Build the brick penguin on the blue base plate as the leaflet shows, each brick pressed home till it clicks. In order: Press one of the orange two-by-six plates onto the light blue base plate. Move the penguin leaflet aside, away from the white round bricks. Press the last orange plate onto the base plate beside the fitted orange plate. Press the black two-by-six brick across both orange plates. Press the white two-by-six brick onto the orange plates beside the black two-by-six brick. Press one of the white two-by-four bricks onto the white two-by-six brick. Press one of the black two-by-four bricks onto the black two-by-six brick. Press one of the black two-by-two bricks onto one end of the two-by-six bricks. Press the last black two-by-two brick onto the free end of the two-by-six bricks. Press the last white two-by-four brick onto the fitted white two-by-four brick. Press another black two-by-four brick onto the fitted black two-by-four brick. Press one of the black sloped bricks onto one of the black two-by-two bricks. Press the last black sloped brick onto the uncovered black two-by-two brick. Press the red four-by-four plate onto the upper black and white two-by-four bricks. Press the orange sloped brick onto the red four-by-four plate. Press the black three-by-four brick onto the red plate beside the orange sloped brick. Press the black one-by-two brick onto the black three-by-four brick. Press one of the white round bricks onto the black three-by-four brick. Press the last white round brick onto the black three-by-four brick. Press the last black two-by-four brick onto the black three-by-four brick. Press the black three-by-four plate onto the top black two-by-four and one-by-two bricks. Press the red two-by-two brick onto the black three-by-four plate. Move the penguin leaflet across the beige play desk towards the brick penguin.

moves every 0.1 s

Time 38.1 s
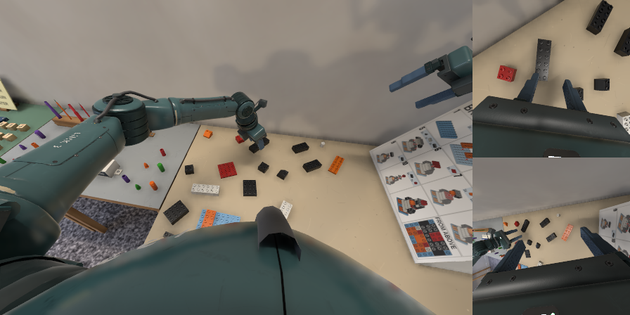C550 R618569362462585536592540504110e624521268 L524624377531592522559499419049e449554322 E510550

R481560494489466483500e476514536 L515515530502495498500
R482559494491464481500e475514533 L508510515
R484559495493464480500e475515529 L503504505
R485559496496466480500e480517523
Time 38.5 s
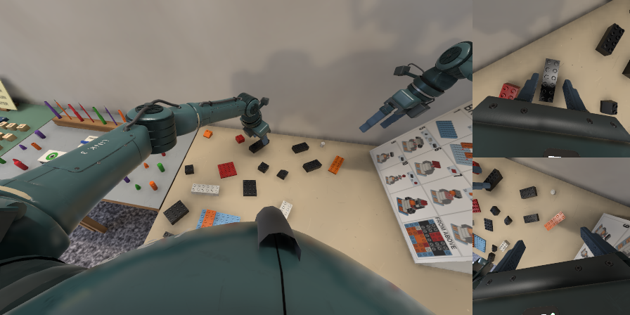C550 R610594359475597506586519547110e614527283 L528628385532592524562499422049e460557320 E510550

R485558498498468482500e482517517
R486558499500472484500e484519516
R487557500501477487500e484520514
R490548501501487492500
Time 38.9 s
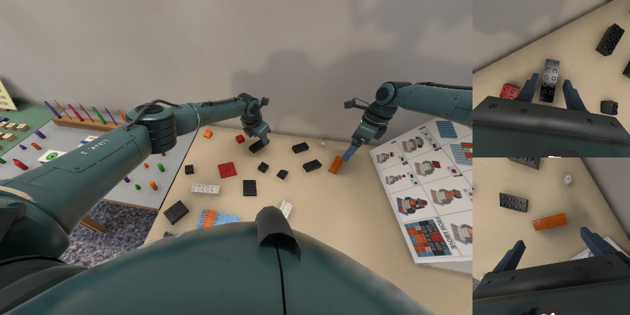C550 R605616359496600499565503576110e607536289 L528628385532592525562499422049e460557320 E510550

R493538500
R497521500
hold
hold
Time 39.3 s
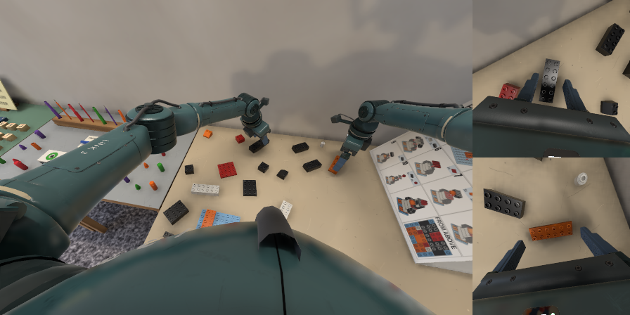C550 R602630359500600500559500581110e604541291 L528628385532592525562500422049e460557320 E510550

hold
hold
hold
R500506501500503500500
R500513501500505500500
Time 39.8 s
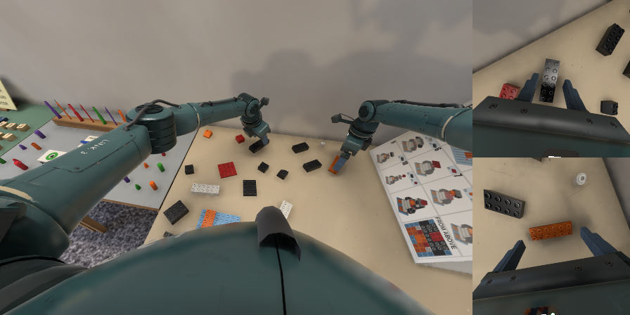C550 R602630359500600500560500580110e603542291 L528628385532591525562500422049e460557320 E510550

R499519501500504500500
R499518501
R500514500
R501507500
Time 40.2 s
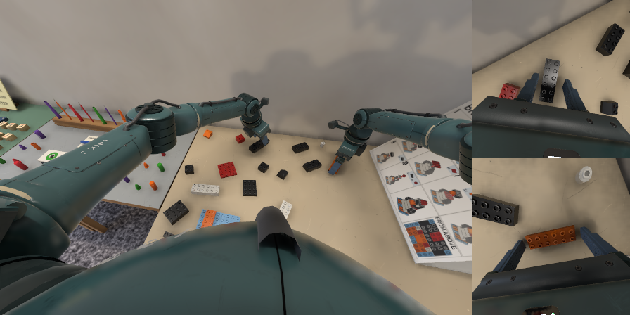C550 R602637359500600500563500577110e601547292 L528628385532592525562500422049e460557320 E510550

R500503500
hold
hold
R500500500500500500460
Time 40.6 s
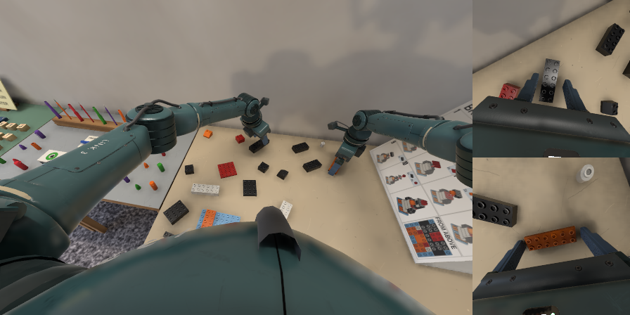C550 R602638359500600500563500578110e600548292 L528628385532592525562500422049e460557320 E510550

R500500500500500500460
R500500500500500500460
R500500500500500500460
R500500500500500500490
R500500500500500500490
R500499500500500500490
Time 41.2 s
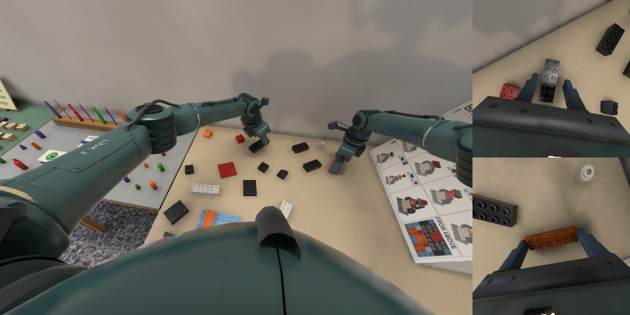C550 R602638359500600500563500578095e600548292 L528628385532592525562500422049e460557320 E510550

R500495500
R500490500
R500483500
R500480500
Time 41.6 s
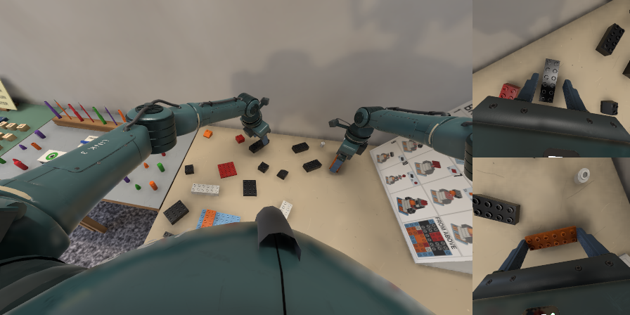C550 R602635359500600500563500578095e602545292 L528628385532592525562500422049e460557320 E510550

R500486500
R500496499
hold
R500500500
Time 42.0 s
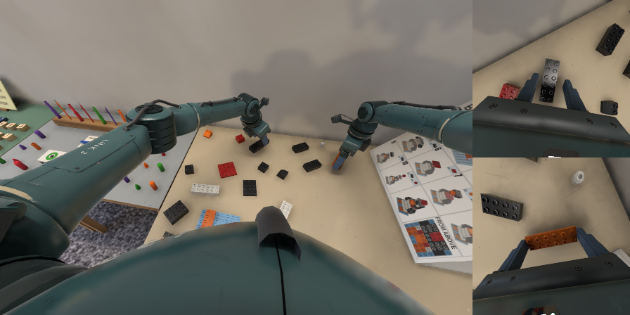C550 R602630359500600500563500578095e603543291 L528628385532592525562499422049e460557320 E510550

R497499499
R485495491500498500500
R470491482500496500500
R456493474500492500500
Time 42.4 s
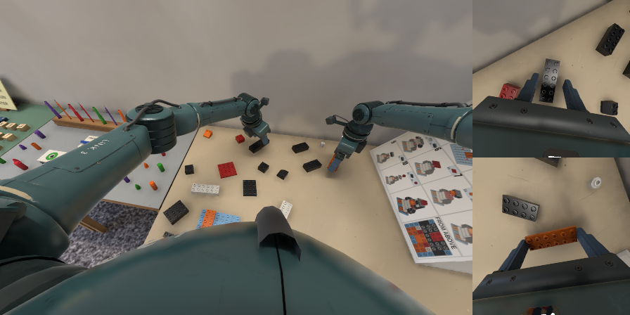C550 R593628354501600500560499580095e607539289 L528628385532592525562500422049e460557320 E510550

R448497470500488501500
R445500467499485501500
R444500466499484500500e501498500
R444500467499484500500e496501503
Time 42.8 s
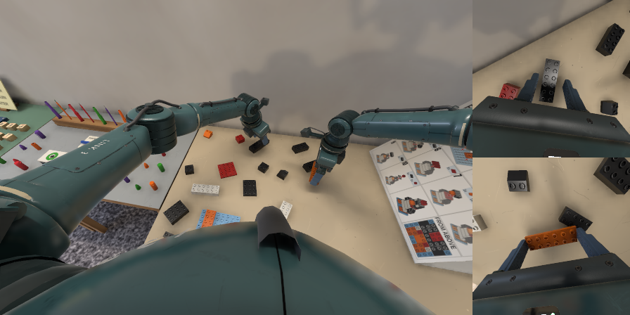C550 R573628342500600500544500590095e609534288 L528628385532592525562499422049e460558320 E510550

R444501467500485500500e491499507
R445501468500486500500e485496511
R446501468500487500500e480497514
R446501467499491500500e475498516
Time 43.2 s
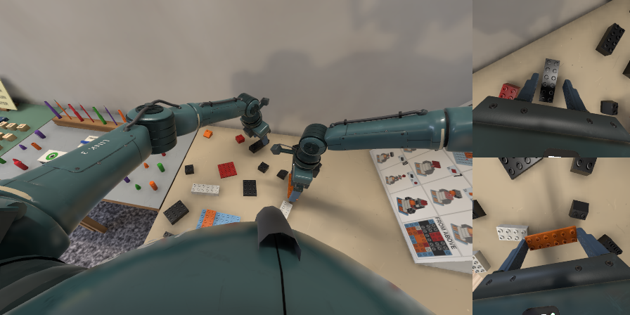C550 R550628328501600501524499597095e603533292 L528628385532592525562499422049e460558320 E510550

R445500467499495501500
R445500468
R445501468
R445501468
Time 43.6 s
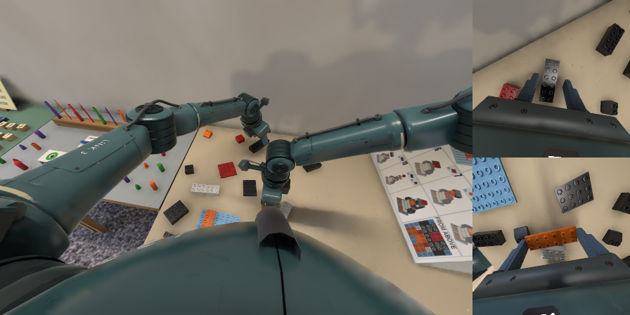C550 R524628312500600500520500598095e589534299 L528628385532592525562500422049e460557320 E510550

R444501467e454506515
R445502467
R447504468
R458508474
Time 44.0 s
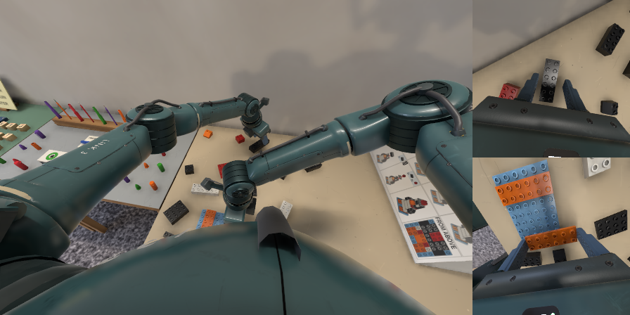C550 R501629299500600500520500598095e570538305 L528628385532592525562500422049e460557320 E510550

R470511482
R484510491
R495506497
R500503500
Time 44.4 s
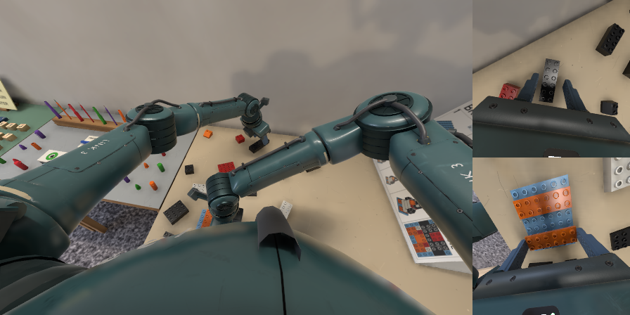C550 R495633295500600500520500598095e561543305 L528628385532592525562500422049e460557320 E510550

hold
hold
hold
R501503499500500499500
R501506499
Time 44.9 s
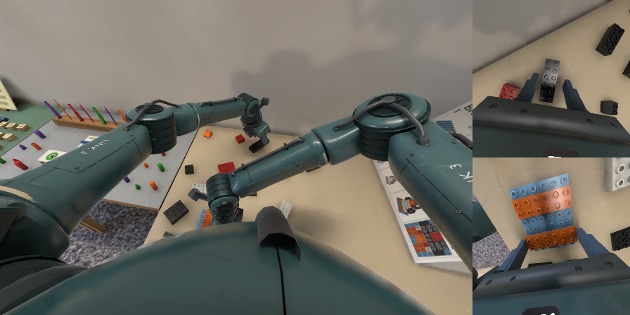C550 R495634295500600500520500598095e561543305 L528628385532592525562500422049e460557320 E510550

R500506500
R500504501
R500503500
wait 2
R500505500
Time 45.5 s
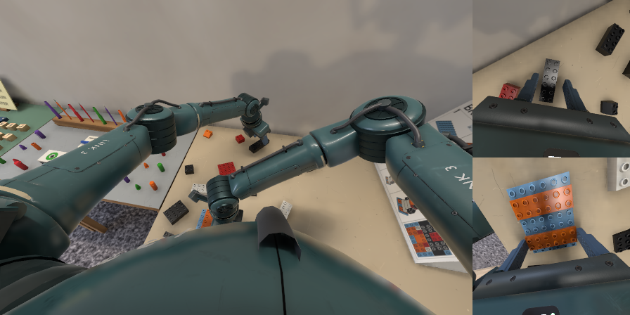C550 R495635295501600500520500598095e561544305 L528628385532592525562500422049e460557320 E510550

R500508500
R500509500500500501500
hold
hold
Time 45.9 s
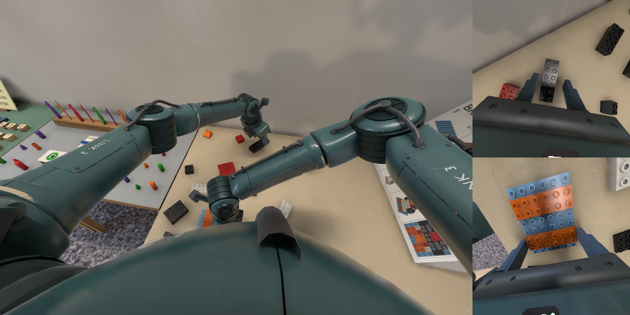C550 R495635295500600500520500598095e561545305 L528628385532591525562500422049e460558321 E510550

hold
R500504500
R500501500500500500510e497498500
R500500500500500500508
hold
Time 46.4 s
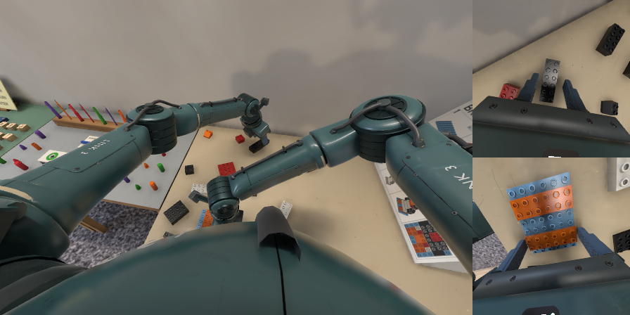C550 R495636295500600500520500598103e561544305 L528628385532592525562500422049e460558320 E510550

hold
R500498500
R500492500
R500486500
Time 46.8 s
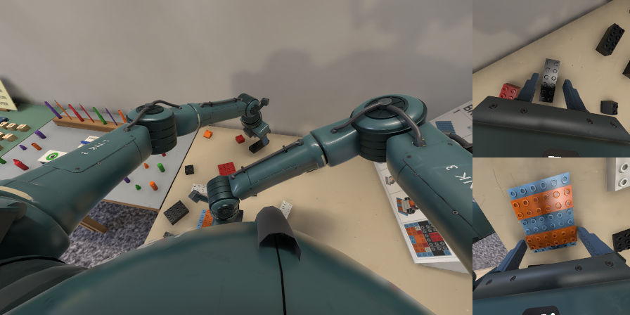C550 R495634295500600500520500598103e561543305 L528628385532592525562499422049e460558320 E510550

R500489500
hold
hold
R500500500500500500467
hold
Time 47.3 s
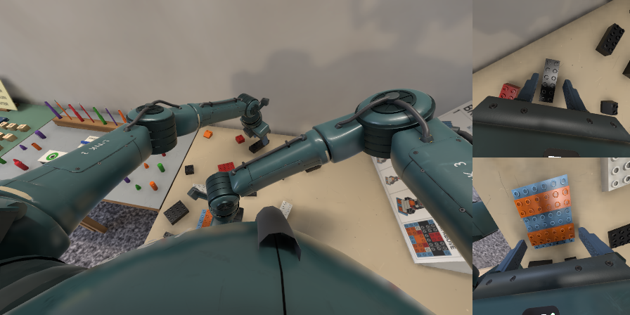C550 R495632295500600500520500598102e561542305 L528628385532592525562500422049e460558320 E510550

hold
hold
hold
hold
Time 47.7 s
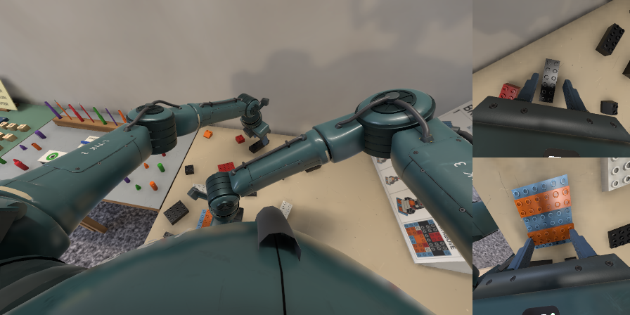C550 R495632295500600500520500598070e561542305 L528628385532592525562500422049e460558320 E510550

R500501500
R500505500499500500500
R500510501
R500514500
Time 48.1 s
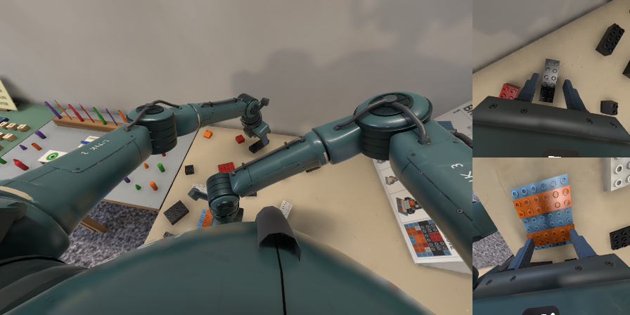C550 R495634295500600499520501598070e561543305 L528628385532592525562500422049e460558320 E510550

R500515500
R501516500
R501514500
R499501501
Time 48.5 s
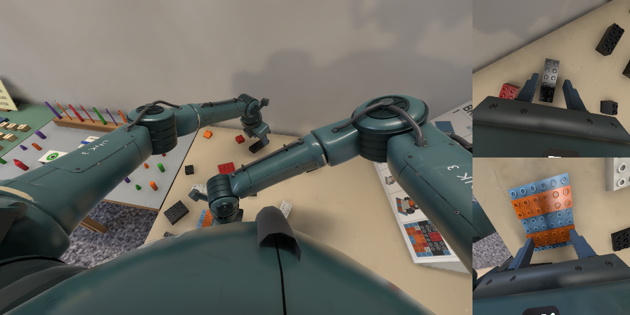C550 R495634295500600500520500598070e561544305 L528628385532591525562500422049e460558320 E510550

hold
hold
hold
hold
